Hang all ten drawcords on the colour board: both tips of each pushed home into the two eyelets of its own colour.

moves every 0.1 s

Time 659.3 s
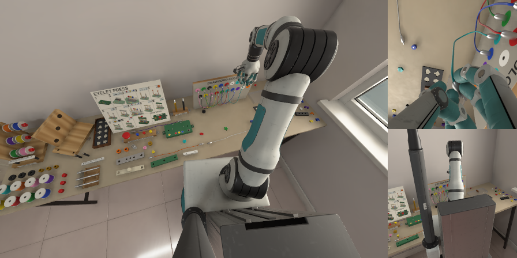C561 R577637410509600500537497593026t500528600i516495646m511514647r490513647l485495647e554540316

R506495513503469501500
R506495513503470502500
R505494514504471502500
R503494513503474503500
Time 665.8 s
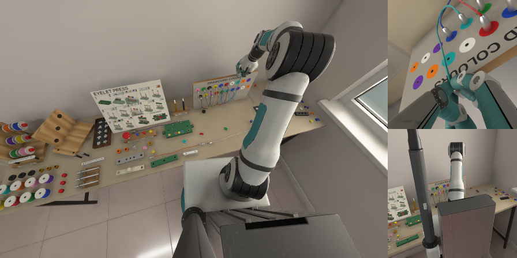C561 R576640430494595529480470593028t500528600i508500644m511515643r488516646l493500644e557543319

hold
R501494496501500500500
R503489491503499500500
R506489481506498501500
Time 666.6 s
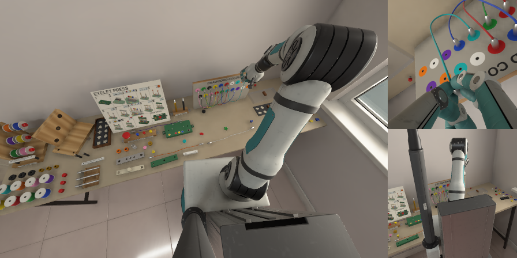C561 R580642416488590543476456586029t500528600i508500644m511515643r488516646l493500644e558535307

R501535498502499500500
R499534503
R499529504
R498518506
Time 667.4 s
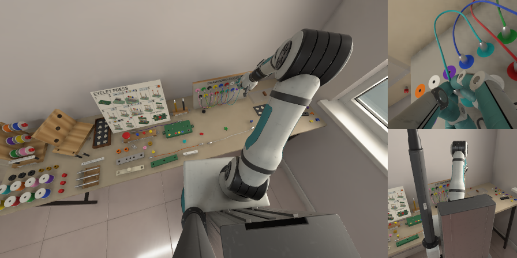C561 R579658420488589543475455586029t500528600i508500644m511515643r488516646l493500644e560541315

hold
hold
hold
hold
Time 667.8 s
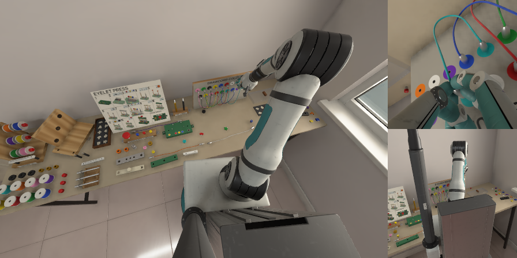C561 R579658420488589543475455586029t500528600i508500644m511515643r488516646l493500644e560541315

hold
hold
hold
hold
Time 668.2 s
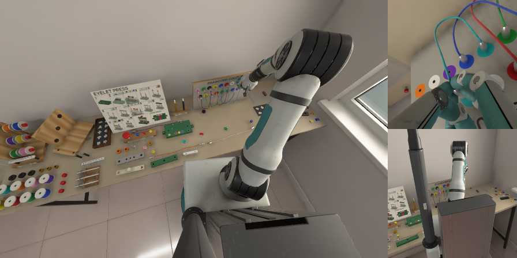C561 R579657420488589543475455586029t500528600i508500644m511515643r488516646l493500644e560541315

hold
hold
R499500501
R498500503499500500500
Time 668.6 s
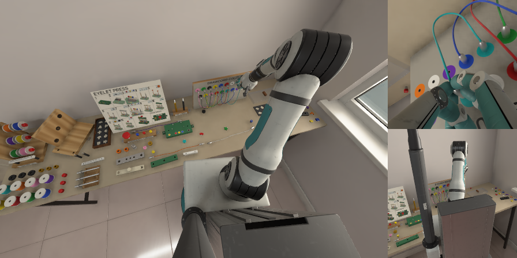C561 R579658421488589543475455586029t500528600i508500644m511515643r488516646l493500644e560541316

R498500504
R499500503
R499499502
R499499502
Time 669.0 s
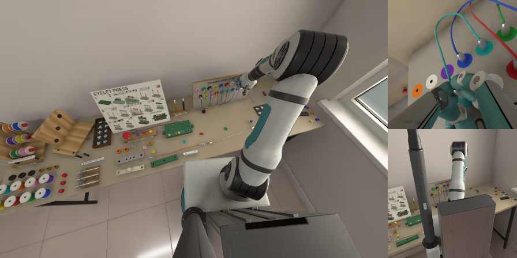C561 R578658422488590542475456586028t500528600i508500644m511515643r488516646l493500644e560542317

R499499502
R499499502
R499497504503500501500
R499496505506500502500
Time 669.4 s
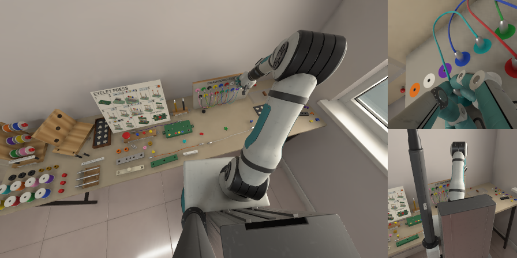C561 R578658424487589545475454585028t500528600i508499644m511515643r488515646l493499644e560542318

R499496504506500502500
R499497504505500501500m500501504r500502502
R500498504505500501500i483503487m498499503r499505503
R500498504505500501500i484505488m496497502r499507504l513506491
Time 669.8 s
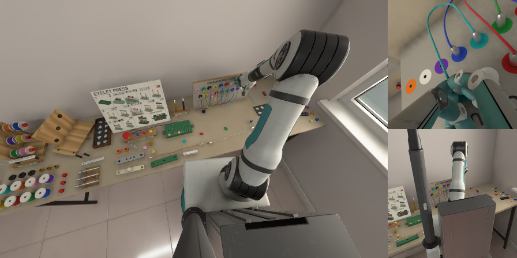C561 R577657425485585551476447581030t500528600i505497643m512516647r488517647l494497644e561542317

Ri486505490m497499502r499507503l513506491
Rm497500501r500501500
R500499502501501500500i484504488m497501500r501498498l514505490
hold
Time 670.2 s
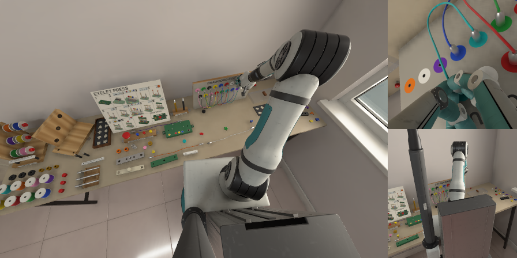C561 R577657425485584552477446581030t500528600i505497643m512516649r488518648l494498644e561542317

Rm502504498r501497498
Rm504508499
Rm504509499
Rm501503499
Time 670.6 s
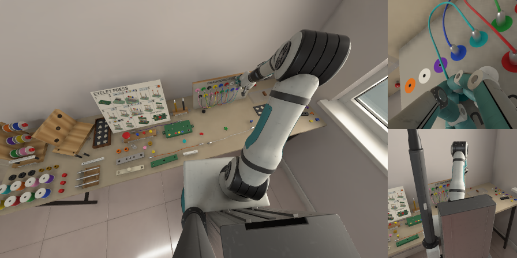C561 R577657425485584552477446581032t500528600i505497642m514519646r488516646l494498644e561542317

Rm499501500
Rm502505500r496505500
Rm504507500
Rm505509501
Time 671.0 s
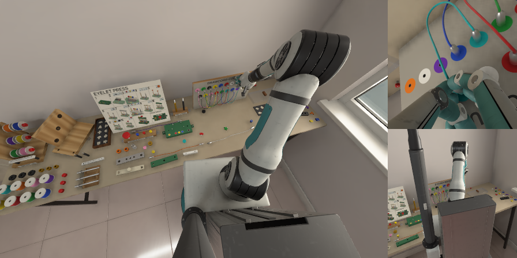C561 R577657425485584552477446581034t500528600i505497642m514519644r486519646l494498644e561542317

Rm506510503r498504501
Rm507511504r497505502
Rm506511505r497507502
Rm504509505r496508502
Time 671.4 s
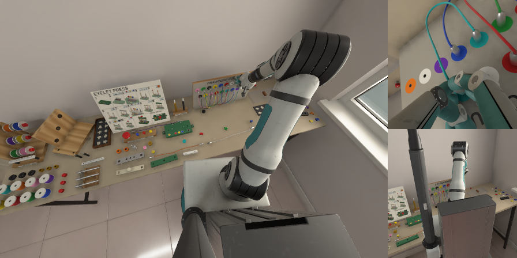C561 R577657425485584552477445581038t500528600i504498642m516521646r484521647l494499644e561542317

Rm503508504r496508502
Rm502507504
Rm501506502r498508502
hold
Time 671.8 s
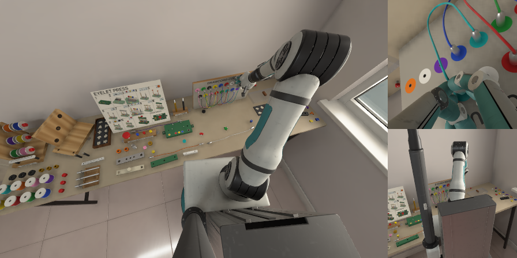C561 R577657425484584553477445580039t500528600i504498642m516522648r483521647l494499644e561542317

hold
hold
hold
R499498506
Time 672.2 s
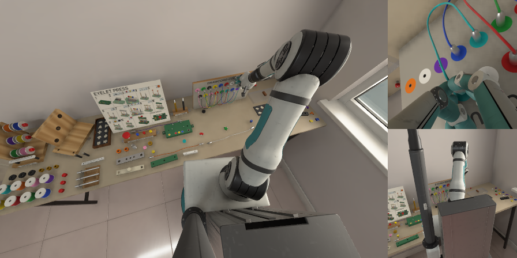C561 R577657425484584553477445580039t500528600i504498642m516521648r483521647l494499644e561542317

R498498508
R497498510m499499498r501500500
R497498511m498500497r502501500
R497499512m497502497r503504501
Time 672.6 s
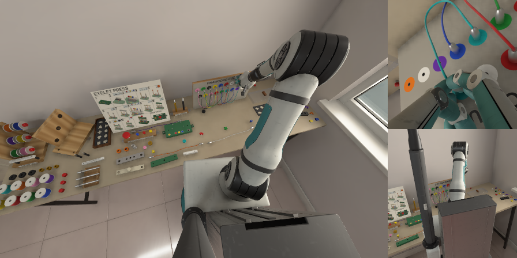C561 R577656427485584553477445580032t500528600i504495642m515516644r484516645l494496644e561542318

R497500511m497507498r504509502
R497502511m497513501r504515503
Rm498519505r504521504
R497501512m497521506r502525504
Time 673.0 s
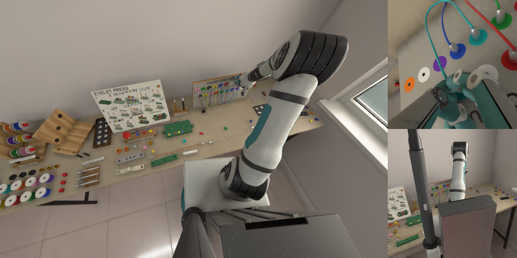C561 R577657427485583553477445580033t500528600i504495642m514517643r485518646l494496644e561542319

R496499513
R496499513m501505504r500505501
Rm500506504r500507500
Rm500508504r500510501
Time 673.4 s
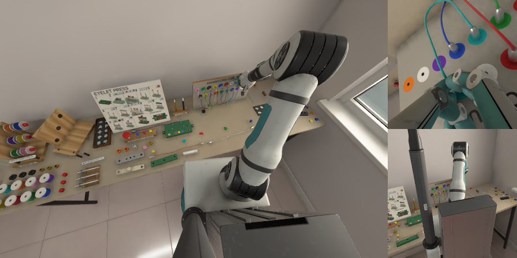C561 R577656428484583553478445580031t500528600i504494642m514515645r485515644l493495644e561542319

Rm501514505r500516502
Rm502519505r500523505
Rm502523504r500527505
R498500508500500499500
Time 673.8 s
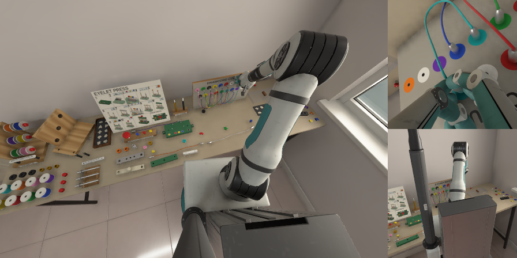C561 R577657427484583553478445580034t500528600i504496642m515518647r485518646l493497644e561542319

R500499500501500499500m500505499r499506502
R500497498m500505499r499507503
R500497499m501502498
Rm502502499r499505502
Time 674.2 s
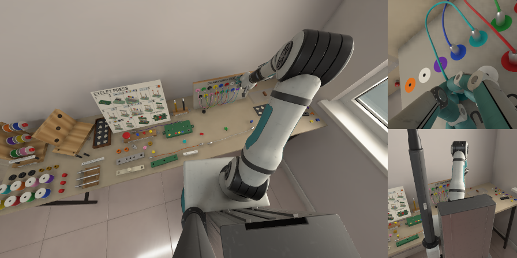C561 R578657424484583554478444580038t500528600i503498642m514521645r484522648l493499644e561541315

Rm503502500r499503501
Rm503501502r499502500
Ri512497505m504505500r500501499l492495502
Rm503506499r500500498
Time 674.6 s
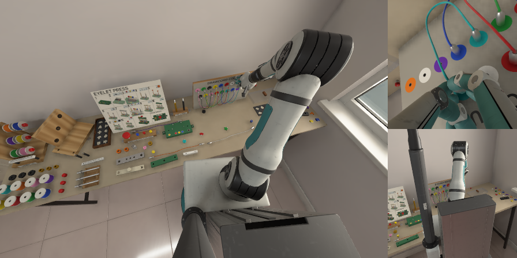C561 R578657425485583554477444580039t500528600i506496643m517522644r485522647l491498644e561541316

Rm502507499r500500498l491495503
Rm501508500r500499499l495498502
Rm499509502
Rm498509504r500500501
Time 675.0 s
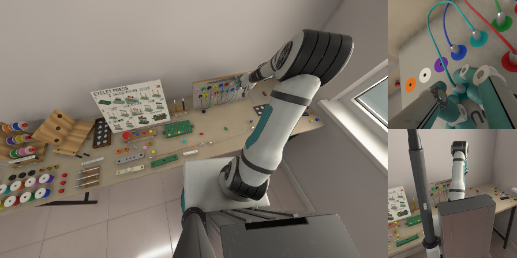C561 R578657425484583553477444580039t500528600i515495646m517523642r485521645l485495647e561541316

Rm496507504r500500501
Rm494505503
Rm494505503
Rm495505501
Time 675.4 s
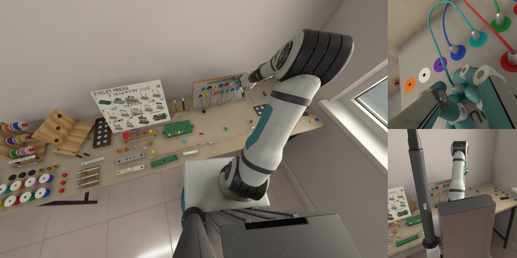C561 R577656425484583554477444580038t500528600i515495646m513524646r484522646l485495647e561541316

Rm498504500
Rm501504498
Rm504504497
Rm507505498
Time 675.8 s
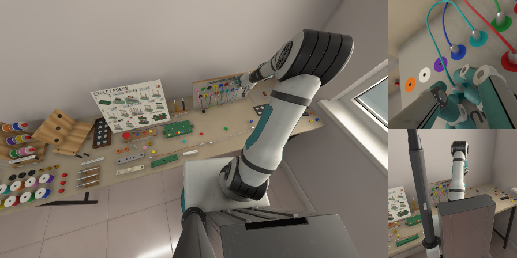C561 R578657425484583554477444580038t500528600i515495646m513522642r484522646l485495647e561541316

Rm509506499
Rm510507502
Rm508508505
Rm501503504
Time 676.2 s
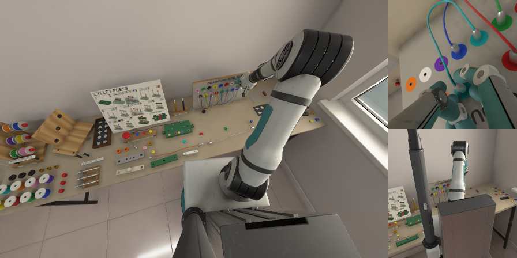C561 R578656425484583554477444580041t500528600i515495646m520523643r484522646l485495647e561541316

R499498498m494501503
R501494490500500500500m489499502
R505490479500501500500m486499501
R510492468498507499500m496498501
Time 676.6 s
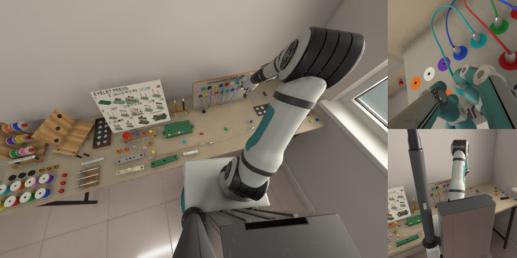C561 R579654418485583554479444580037t500528600i515495646m509524646r484522646l485495647e561539311

R513499463495513499500m503498500
R512507469493517499500m507499501
R509513477492518499500m505499501
R508515481491519500500
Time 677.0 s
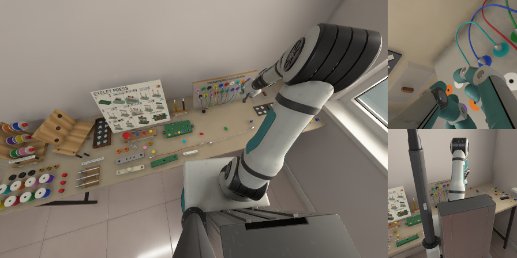C561 R585658406499588547499453588038t500528600i515495646m515522647r484522646l485495647e559535306

R509515481491520500500
R510516479491520501500
R511516477491521502500
R513518474491524502500
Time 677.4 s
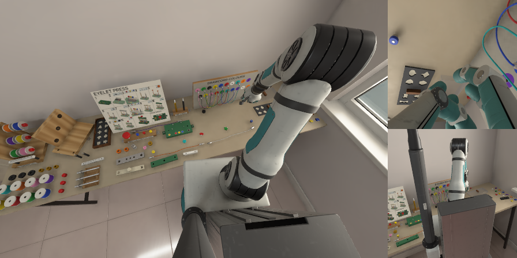C561 R590665397510594533528466590038t500528600i515495646m515521647r484522646l485495647e558535307

R514521472490526503500
R515521471490526505500
R516520471490526506500
R516520471491527507500
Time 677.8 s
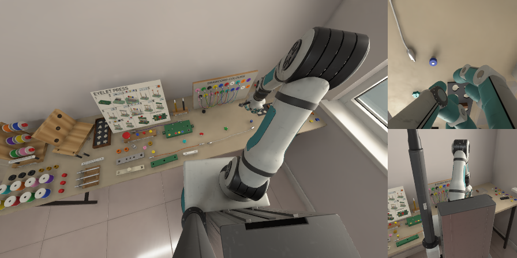C561 R596675384512598513563482575038t500528600i515495646m515521647r484522646l485495647e562538311

R515520472493525507500
R515518475494522507500
R513515479495519507500
R510511483497515505500
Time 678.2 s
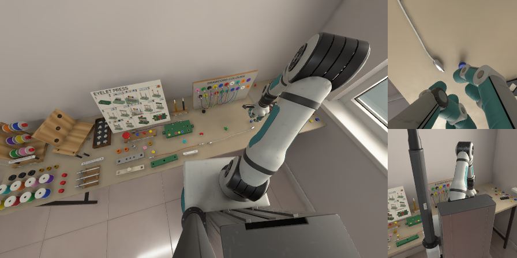C561 R602683374504600502585496552038t500528600i515495646m515521647r484522646l485495647e568542314

R506507488498510503500
R503502494
hold
R499499500500500500500
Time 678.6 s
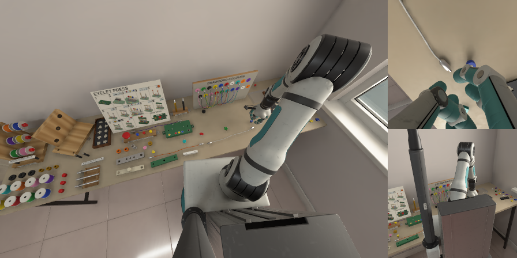C561 R603684372502600501588498547038t500528600i515495646m515521647r484522646l485495647e570543314

hold
R499503497500499500500
R499511491500495500500
R498519486500492500500
